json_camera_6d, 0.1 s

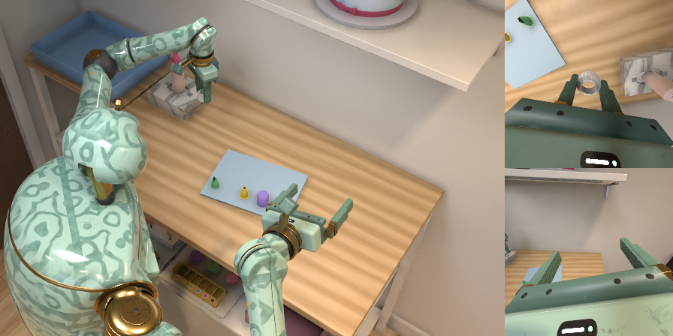R 129 58 1145, 56 -52 65, 82 22 -53, 110. L -145 -220 1760, -2 68 73, -48 -65 59, 40. Base. Camera 1345, 3 -67 -74
{"right": {"position": [0.129, 0.058, 1.145], "rotation": [-0.130, -0.823, -0.553, 0.821, 0.223, -0.525], "gripper": 0.110}, "left": {"position": [-0.145, -0.220, 1.760], "rotation": [-0.875, 0.340, -0.344, -0.483, -0.648, 0.589], "gripper": 0.040}, "base": [0.000, 0.000, 0.000]}

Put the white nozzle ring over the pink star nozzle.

{"right": {"position": [0.129, 0.058, 1.145], "rotation": [-0.130, -0.823, -0.553, 0.821, 0.223, -0.526], "gripper": 0.110}, "left": {"position": [-0.168, -0.269, 1.775], "rotation": [-0.738, 0.481, -0.473, -0.674, -0.556, 0.487], "gripper": 0.036}, "base": [0.000, 0.000, 0.000]}
